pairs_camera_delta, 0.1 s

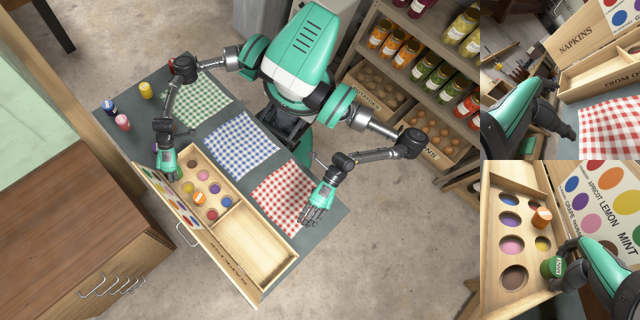R -265 45 1253, -5 38 92, 5 92 -38, 52, tips 15 11 125, 24 78 125, 7 78 125, -10 42 56, -22 42 51. L 244 182 1136, -23 61 75, 47 -61 64, 96, tips 15 12 123, 21 -106 124, 4 -106 125, -13 -107 122, -28 -104 102. Base. Camera 1264, 5 -37 -93

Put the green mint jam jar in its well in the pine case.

R: position x=+0 y=-2 z=-6 grip=+1 thumb thumb_x=+0 thumb_y=-1 thumb_z=-1 index index_x=+0 index_y=+0 index_z=+0 middle middle_x=+0 middle_y=+0 middle_z=+0 ring ring_x=+0 ring_y=-1 ring_z=+0 little little_x=+1 little_y=+0 little_z=+0 | L: position x=+0 y=+0 z=+0
